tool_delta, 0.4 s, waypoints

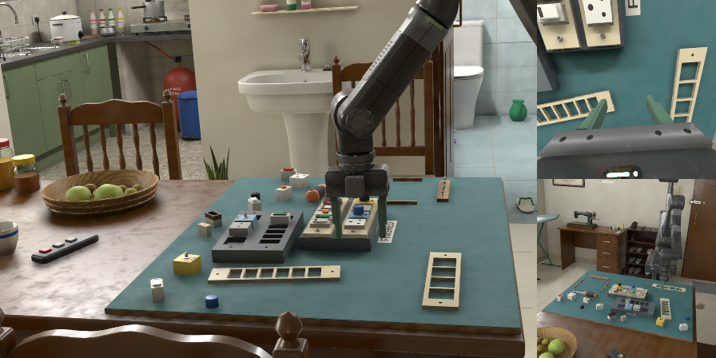R 138 482 1363, 2 100 -1, 97 -3 -23, 70. Base. Camera 573, -2 26 96, 100 7 0

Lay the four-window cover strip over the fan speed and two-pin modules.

R435645519497499502500 B500500500
